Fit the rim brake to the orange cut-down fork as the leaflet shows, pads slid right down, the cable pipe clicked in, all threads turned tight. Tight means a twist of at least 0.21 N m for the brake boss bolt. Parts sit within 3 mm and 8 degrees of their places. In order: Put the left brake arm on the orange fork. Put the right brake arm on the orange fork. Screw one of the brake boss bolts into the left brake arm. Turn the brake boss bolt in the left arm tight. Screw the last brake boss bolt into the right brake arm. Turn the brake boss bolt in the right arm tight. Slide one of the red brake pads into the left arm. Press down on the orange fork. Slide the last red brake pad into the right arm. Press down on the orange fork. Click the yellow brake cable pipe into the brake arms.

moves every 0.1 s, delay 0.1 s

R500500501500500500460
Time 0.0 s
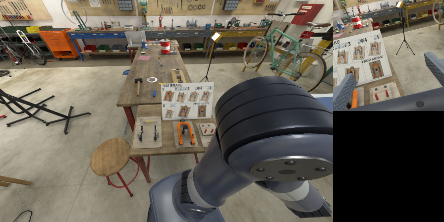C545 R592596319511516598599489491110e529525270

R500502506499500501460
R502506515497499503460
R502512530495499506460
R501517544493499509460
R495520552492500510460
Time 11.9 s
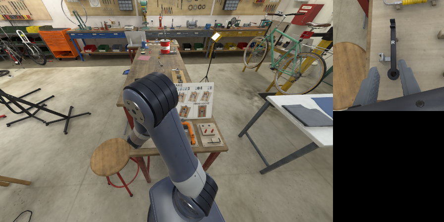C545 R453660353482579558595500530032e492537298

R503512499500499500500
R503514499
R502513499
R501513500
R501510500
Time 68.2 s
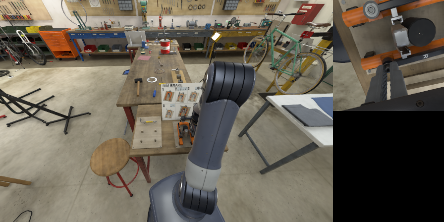C545 R545661358501600500500500600009e535534309

R499502499500556500500
R499502499500556500500
R499502500500556500500
R499502500500557500500
R499502500500551500510
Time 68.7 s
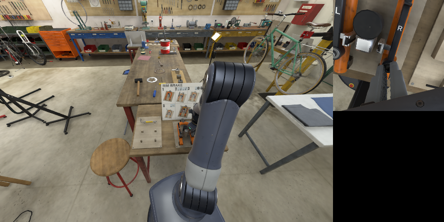C545 R545661358501600500586499550009e535534309

R499502500500532500509
hold
R499502500500502501500
R499502500500497501500
R499501500500477500500
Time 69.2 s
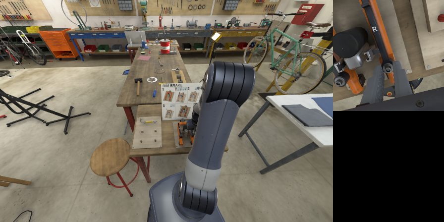C545 R545661358500600500600500504017e535534309

R499501500500456500500
R500500499500447500500
R500499499500444500500
R500499500500444501500
R499499500500446501500
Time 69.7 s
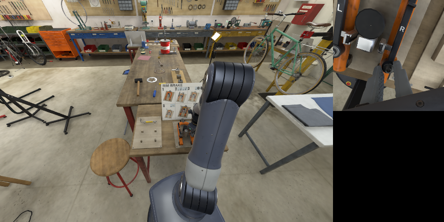C545 R545661357501600500570499571018e535534309

R500500499500444500500
R500500499500444500500
R500500499500445501500
R500499499500445501500
R500499499500444500500
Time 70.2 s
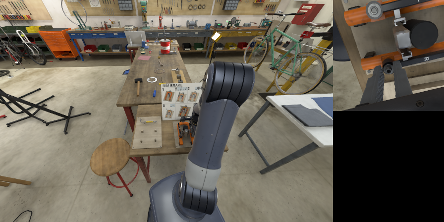C545 R545661357500600500476500597018e535534309

R500500500500445500500
R500500500500445500500
R501500500500445500500
R500499500500444500500
R500500500500445500500
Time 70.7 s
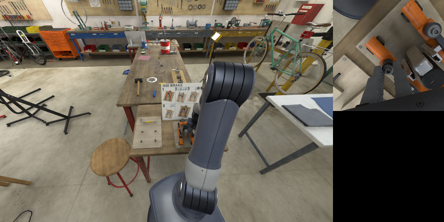C545 R545661357500600500404500528018e535534309

R500500500500446500500
R500500500500446500500
R500499500500445501500
R500499499500444501500
R500500499500446500500
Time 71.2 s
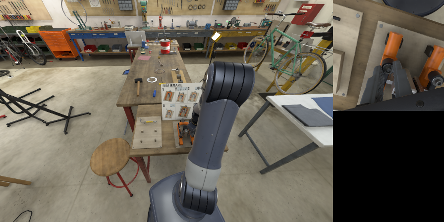C545 R545661358500600500427500431018e535534309

R500500499500445500500
R500500499500445500500
R500500499500444500500
R500500499500445500500
R500499500500445500500
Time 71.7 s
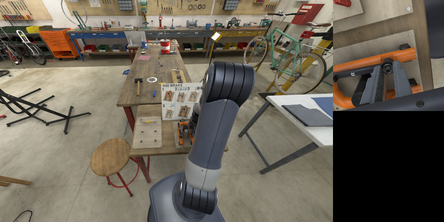C545 R545661357500600500521500402018e535534309

R500499500500445500500
R500500499500448500500
R500500499500467501500
hold
hold
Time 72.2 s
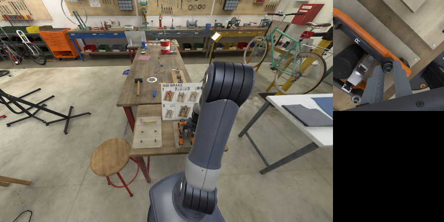C545 R545661357500600500590500456018e535534309

hold
R500500500500500500483
hold
hold
hold
